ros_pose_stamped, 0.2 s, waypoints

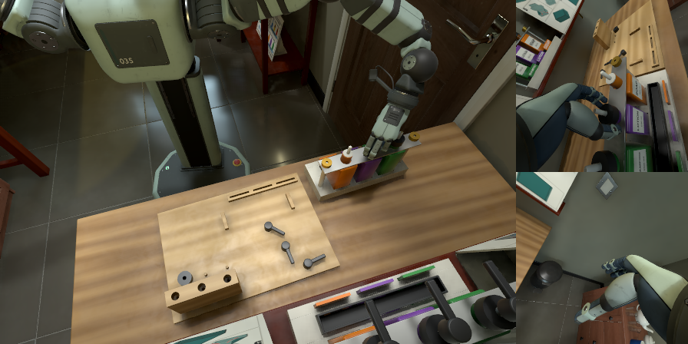R 476 -329 1239, 1 0 -100, 96 -29 0, 81, tips 13 -10 103, 18 89 104, 3 90 105, -11 90 102. L 385 578 942, 0 0 -100, -82 57 1, 45, tips 13 -11 105, 20 -68 106, 5 -68 105, -8 -34 55. Base. Camera 813 277 1536, -54 1 -84, 7 100 -3
right_pose: {position: {x: 0.4756, y: -0.3285, z: 1.2388}, orientation: {x: -0.803, y: -0.597, z: -0.004, w: 0.000}}
right_gripper: {position: 0.0806}
right_thumb: {thumb_x: 0.0126, thumb_y: -0.0104, thumb_z: 0.1033}
right_index: {index_x: 0.0177, index_y: 0.0890, index_z: 0.1043}
right_middle: {middle_x: 0.0033, middle_y: 0.0896, middle_z: 0.1053}
right_ring: {ring_x: -0.0105, ring_y: 0.0899, ring_z: 0.1022}
left_pose: {position: {x: 0.3846, y: 0.5782, z: 0.9423}, orientation: {x: 0.465, y: -0.885, z: -0.002, w: 0.001}}
left_gripper: {position: 0.0445}
left_thumb: {thumb_x: 0.0128, thumb_y: -0.0108, thumb_z: 0.1047}
left_index: {index_x: 0.0203, index_y: -0.0681, index_z: 0.1056}
left_middle: {middle_x: 0.0054, middle_y: -0.0677, middle_z: 0.1054}
left_ring: {ring_x: -0.0084, ring_y: -0.0339, ring_z: 0.0553}
base: {forward: 0.0000, left: 0.0000, turn_left: 0.000}

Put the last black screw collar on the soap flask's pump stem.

right_pose: {position: {x: 0.4755, y: -0.3291, z: 1.2386}, orientation: {x: -0.802, y: -0.598, z: -0.005, w: 0.000}}
left_pose: {position: {x: 0.3952, y: 0.5584, z: 0.9933}, orientation: {x: 0.465, y: -0.885, z: -0.002, w: 0.001}}
left_gripper: {position: 0.0484}
left_thumb: {thumb_x: 0.0128, thumb_y: -0.0088, thumb_z: 0.1047}
left_index: {index_x: 0.0203, index_y: -0.0701, index_z: 0.1057}
left_middle: {middle_x: 0.0054, middle_y: -0.0697, middle_z: 0.1054}
left_ring: {ring_x: -0.0084, ring_y: -0.0340, ring_z: 0.0547}
base: {forward: -0.0002, left: 0.0001, turn_left: 0.000}
